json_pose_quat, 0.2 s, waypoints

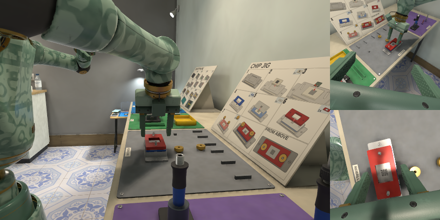R 484 -305 59, 11 34 -94, 95 -31 0, 60. L 399 -8 280, 38 -78 -50, -93 -31 -21, 110. Camera 266 -801 220, 44 88 -18, 90 -44 2
{"right": {"position": [0.484, -0.305, 0.059], "rotation": [0.105, -0.797, -0.576, -0.146], "gripper": 0.060}, "left": {"position": [0.399, -0.008, 0.280], "rotation": [0.214, 0.671, -0.546, 0.454], "gripper": 0.110}}

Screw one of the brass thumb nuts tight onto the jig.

{"right": {"position": [0.510, -0.320, 0.066], "rotation": [0.059, -0.808, -0.581, -0.078], "gripper": 0.044}}
